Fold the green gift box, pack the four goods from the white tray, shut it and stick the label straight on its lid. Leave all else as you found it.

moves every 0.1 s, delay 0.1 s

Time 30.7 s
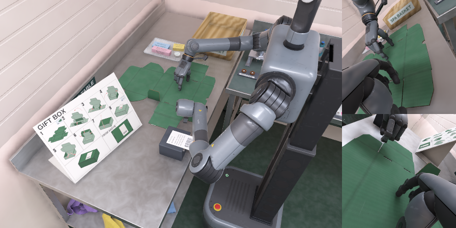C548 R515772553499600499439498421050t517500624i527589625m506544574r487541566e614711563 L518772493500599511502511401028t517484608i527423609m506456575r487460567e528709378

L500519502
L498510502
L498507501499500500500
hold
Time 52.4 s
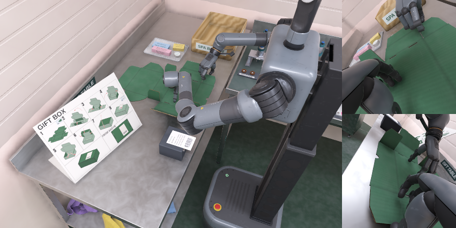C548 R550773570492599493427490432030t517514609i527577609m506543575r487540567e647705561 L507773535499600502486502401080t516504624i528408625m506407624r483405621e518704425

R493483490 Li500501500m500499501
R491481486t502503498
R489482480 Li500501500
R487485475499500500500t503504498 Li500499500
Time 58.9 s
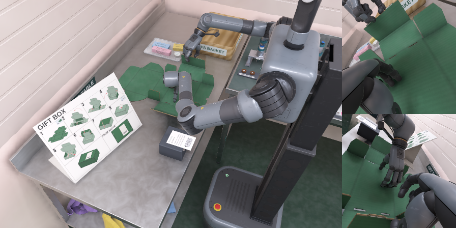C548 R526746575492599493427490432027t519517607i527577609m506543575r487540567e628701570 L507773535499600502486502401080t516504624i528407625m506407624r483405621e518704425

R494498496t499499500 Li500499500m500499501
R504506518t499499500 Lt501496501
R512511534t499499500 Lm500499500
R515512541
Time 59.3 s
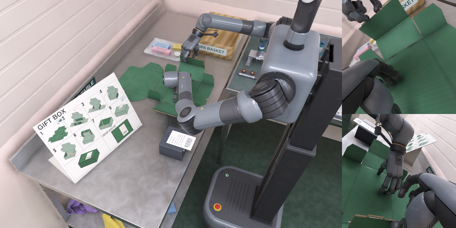C548 R525744572492599493427490432028t518515608i527577609m506543575r487540567e628701570 L507773535499600502486502401081t516503623i528406625m506406624r483405621e518704425

R512502535 Lt501496501
R505490524500499499500
R490488511502494498500 Lm500498501
R476492502503489497500
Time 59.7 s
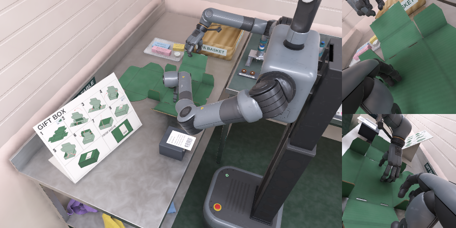C548 R530744586492599493428489432029t517515608i527577609m506543575r487540567e628699572 L507773535500600502486502401081t516504623i528407625m506407624r483405621e518704425

R467496497504485496500t500501500 Lt501497501
R466498496504484496500
R470499497504487497500
R476500498503490498500
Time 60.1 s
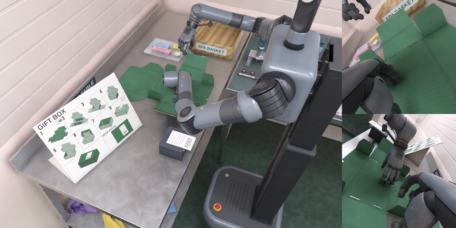C548 R519741585498600497443496418028t517516608i527577609m506543575r487540567e611697574 L507773535500600502486502401080t516504623i528407625m506407624r483405621e518704425

R486501499502494499500
hold
hold
R498502502
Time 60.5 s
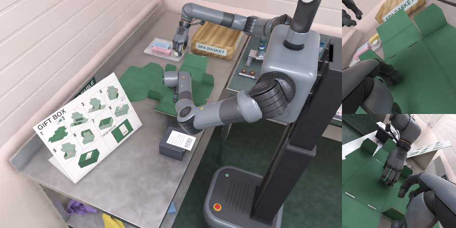C548 R514741584500600500451500413028t517516608i527577609m506543575r487540567e603695573 L507773535500600502486502401080t516504623i528407625m506407624r483405621e518704425

Lt501496501
R497503502
hold
R497503502 Lt501494501i500501500m500499501
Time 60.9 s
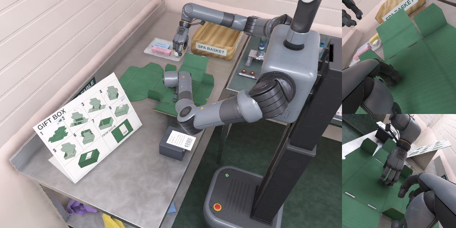C548 R514741584499600500451500413028t517516608i527577609m506543575r487540567e603695573 L507773535499600502486502401080t516504624i528407625m506407624r483405621e518704425

Lt501493501
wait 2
Ri500501501
Rt500496506i500506508m500501508r500499504
Rt500487514i501517515m500509529r501499521
Rt500476514i502521513m500537546r499523547
Rt500477508i502521506m500559540r496558550
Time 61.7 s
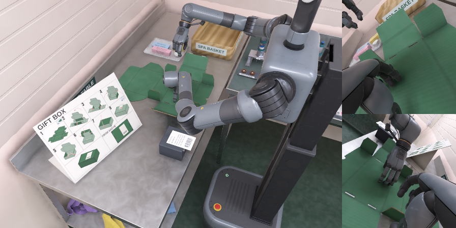C548 R513741584499600500451500413036t517512614i527585618m506544585r487539573e603695573 L507773535499600502486502401080t516504623i528407625m506407624r483405621e518704425

Rm500554520r495560532
Rr496542509
Rt500497499m500512499r498520498
Rr499510498
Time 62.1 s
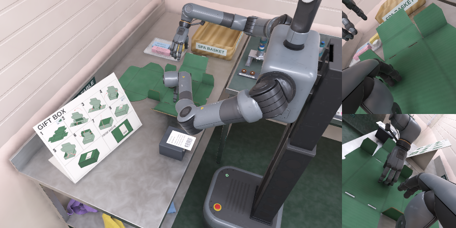C548 R513741584499600500451500413096t517489622i529606623m506603625r483597623e603695573 L507773535499600502486502401080t516504623i528407625m506407624r483405621e518704425

Lt501494501
R497503501t500508502i499494501m500498500r500499500
R490508499500499499500t500514502i499488501m500492500r501492500 Lt501495501i500500501
R481514497500497499500t500517502i499485501m500488500r501488500 Li500499500
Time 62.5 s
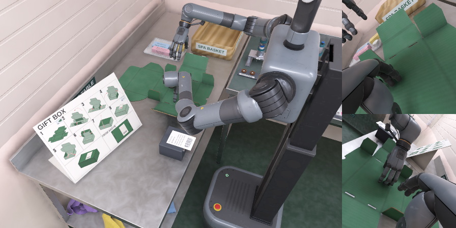C548 R513741584499600500451500413096t517489622i529604624m506607625r482606621e603695573 L507773535499600502486502401080t516504623i528407625m506407624r483405621e518704425

R472519494499496500500t500513500i499487500m500488500r501489500
R467523492500496500500t500511500i499488500m500488500r501488500 Lt501492501i500502500
R470522493500496500500t500505500i499490500m500488500r501488500 Lt501490501i500503500m500500501
R476517495500497500500t500506500i500495500m500488500r501488500 Li500502500
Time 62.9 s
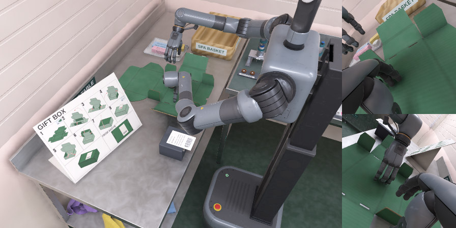C548 R504748581500600500455500411066t517507624i527587625m506592625r483592621e590696569 L507773535499600502486502401080t516504623i528407625m506407624r483405621e518704425

R485511498t500505500i500499500m500501500r500495500 Lt501492501
Rt501517498i500494499m500500499r500497500 Lt501493501i500501500m500499501
Rt500501500i500498500m500497500r500498500 Lt501494501
Rt500506500i500494500m500494500r501494500 Lt501495501i500499500
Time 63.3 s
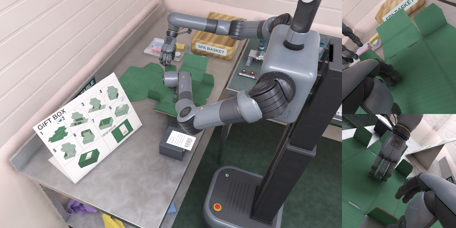C548 R497752579500600500458500409052t517515624i527581625m506586625r484582621e582695566 L507773535499600502486502401080t516504623i528407625m506407624r483405621e518704425

Rt499498500i500499500m500499500r500499500
Rt500503500i500495500m500496500r500495500 Lt501496501
Rm500495500r500495500 Lm500498501
Rm500495500
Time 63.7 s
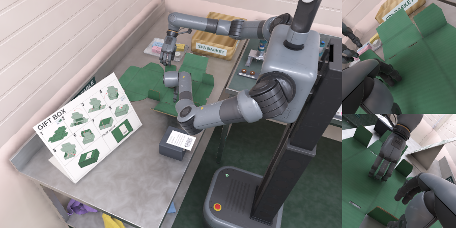C548 R498752579500600500458500409043t517519623i526576624m506582624r485578621e583695566 L507773535499600502486502401080t516504623i528407625m506407624r483405621e518704425

Rm500495500
Rt500504500i500498500m500499500
Rt501516496i499491498m500496499
Rt500500499i500500501m500499500
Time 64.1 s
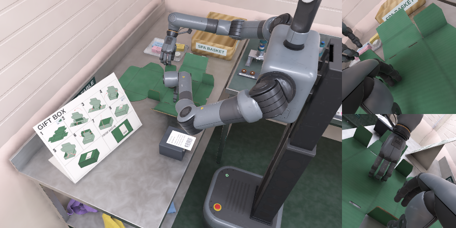C548 R498752579500600500458500409037t517521624i526573624m506575624r485573621e583695566 L507773535499600502486502401080t516504623i528407625m506407624r483405621e518704425

Rt500496500i500502500m500498500
hold
Ri500502500
hold
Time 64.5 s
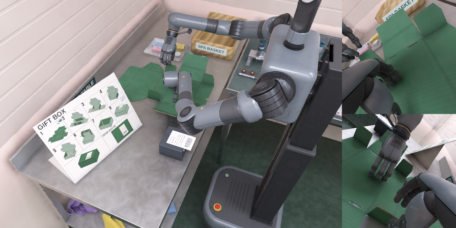C548 R498752579500600500458500409034t517522623i526572624m506574624r485573621e583695566 L507773535499600502486502401080t516504623i528407625m506407624r483405621e518704425

R498503502t500501500i500499500m500498500r500497500
R498512502t500507500i499493500m500493500r500495500
R498522502t500501500i500498500m500499500
R498526502t500505500i500498500m500499500r500496500
R498525502500499500500t500501500i500497500m500497500r500496500
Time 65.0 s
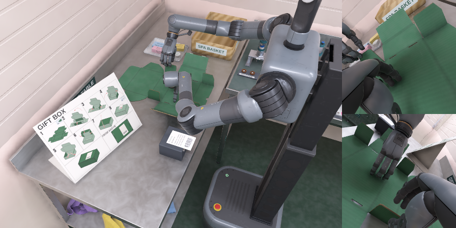C548 R498756580500600500457500409027t517525623i526569625m506569624r485569621e582696565 L507773535499600502486502401080t516504623i528407625m506407624r483405621e518704425

R498517502t500503500i500495500r500495500
Rt500503500m500496500
R498503502i500496500m500496500
Rt500503500i500495500m500496500r500497500
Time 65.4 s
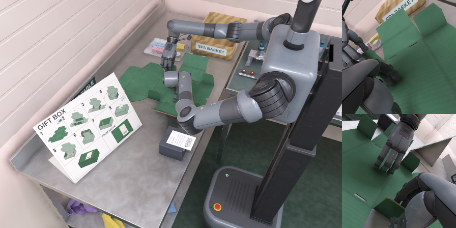C548 R498763580499600500458500409022t517527623i525566625m506566624r486564621e579697563 L507773535499600502486502401080t516504623i528407625m506407624r483405621e518704425

Rt500503500i500495500m500496500r500495500
R498502501i500495500m500495500r500495500
Rt500503500i500495500m500495500r500495500
Rt500503500i500495500m500495500r500495500
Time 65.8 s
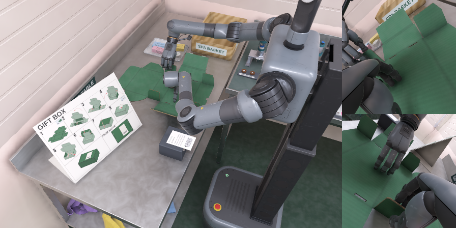C548 R498763580499600500458500409014t517530623i525560625m506562624r486560621e579697563 L507773535499600502486502401080t516504623i528407625m506407624r483405621e518704425

Rt500503500i499495500m500495500r500495500
Rt500503500i499494500m500495500r500495500
Rt500503500m500495500r500496500
Rt500504500m500496500
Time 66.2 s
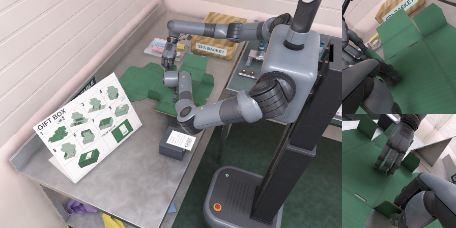C548 R498763580499600500458500409005t517534623i524554625m506555625r487554621e579697563 L507773535499600502486502401080t516504623i528407625m506407624r483405621e518704425

Rt499500500i500498499m500500499r500497500
Rt500506498i500495498m500499499r500498499
Rt501512496i499492497m500498498r500497499
Rt502516495i499492497m500497499r500497498
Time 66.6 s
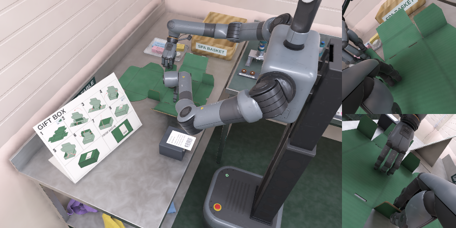C548 R498763580499600500458500409001t517534623i524551625m506553624r487552622e580697563 L507773535499600502486502401080t516504623i528407625m506407624r483405621e518704425

R500501501502500503500t502514495
R503500499504500508500t502514495i499491497m500497499
R506499498505500512500
R508498497506500514500e547513510
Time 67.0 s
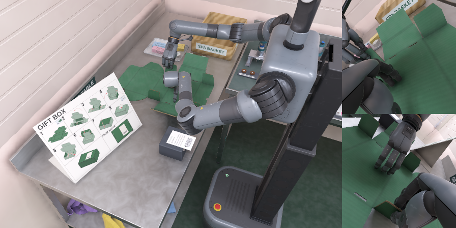C548 R498762579494600503458500409000t517536623i524551625m506552624r487552621e586700565 L507773535499600502486502401080t516504623i528407625m506407624r483405621e518704425

R509498496507500515500
R510499496507500516500
R510500496507500516500
R511501495507500516500
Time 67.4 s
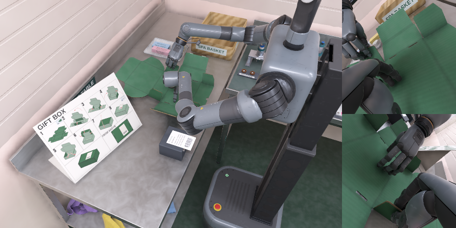C548 R502760578471595514458500409000t516536623i524550625m506552624r487551621e605705568 L507773535500600502486502401080t516504623i528407625m506407624r483405621e518704425

R511502495507500516500
R511503495507500516500
R512504495507500516500
R512505495507500516500
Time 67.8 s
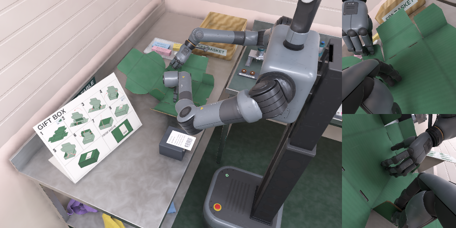C548 R506759575450583523458500409000t516536623i524550625m506552624r487551621e622709565 L507773535500600502485502401080t516504623i528407625m506407624r483405621e518704425

R512507495507500515500
R513508494507500514500
R517511493505500511500
R520513493503500508500t504515495r500499500
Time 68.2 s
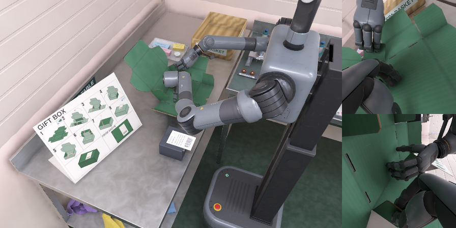C548 R511760573432566532458500409000t516536623i524550625m506551624r487551621e635713559 L507773535499600502485502401080t516504623i528407625m506407624r483405621e518704425

R520517492502500504500 L498519496
R519519493501500502500t503512496i499493497
R512515496t501504499i500497499m500499500r500499499
Rt500499500i500501500m500501500r500500499
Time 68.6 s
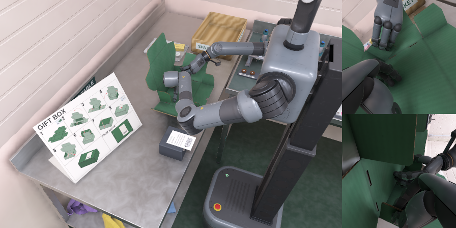C548 R519764570426558534458501409000t516536623i524550625m506551623r487551621e645714554 L507773535500600502485502401080t516504623i528407625m506407624r483405621e518704425

R501505501t500499500r500501500
Rt500499500i500502500m500502500r500502500
Rt500498500i500503500m500503500r500503500
Rt500495500i501507500m500507500r499507500
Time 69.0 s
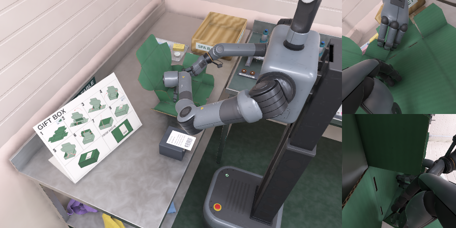C548 R521766569426558534458500409002t516534623i524551625m506553624r487552621e646714553 L507773535499600502485502401080t516504623i528407625m506407624r483405621e518704425

Rt501495500i501511500m500509501r499509500
Rt501498500r499508500
Rt501501500
R498501501t500501500i500503500m500503500r500503500
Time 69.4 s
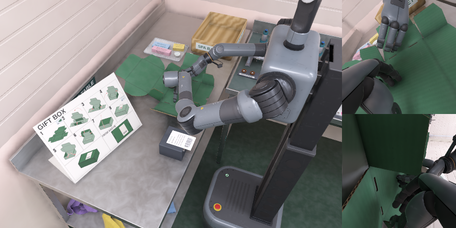C548 R521766569426559534458500409015t516529623i525561625m506561624r486561621e646714553 L507773535499600502485502401080t516504623i528407625m506407624r483405621e518704425

R503493499t500494500i501507500m500508500r499507500
R510484496t500490500i501510500m500511500r499510500
R519478493
R525476491
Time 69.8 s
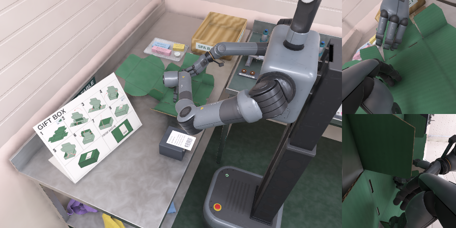C548 R523762568426559534458500409026t517526623i525568625m506569625r486568621e649712553 L507773535500600502485502401080t516504623i528407625m506407624r483405621e518704425

R532483488499499499500m500501500
R537493486498498498500
R540500486499497498500
R541502486499497498500
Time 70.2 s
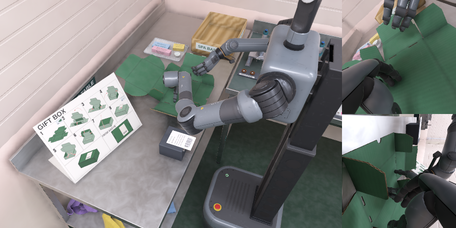C548 R538754562427560532460500409036t517520623i526573625m506573625r485573621e664703549 L507773535499600502485502401080t516504623i528407625m506407624r483405621e518704426

R541503486498498497500
R540503486499498497500
R534502488499498498500
R527502491499498498500
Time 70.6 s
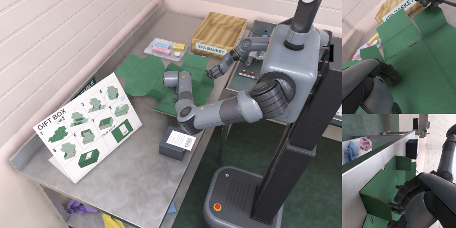C548 R557754555428563529463500407036t517520623i526573625m506573625r485573621e678694540 L507773535499600502485502401080t516504623i528407625m506407624r483405621e518704425

R514502496
R503502500
hold
hold
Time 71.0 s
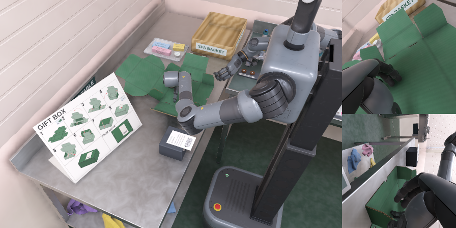C548 R565755552428564527465500406036t517520623i526573625m506573625r485573621e683690534 L507773535499600502485502401080t516504623i528407625m506407624r483405621e518704426

R491507504t500502500i500497500m500498500r500498500
R485513507t500508500i499494500m500495500r501493500
R482516508t500505500m500495500r501491500
R483516508t500504500i499494500m500495500r500496500
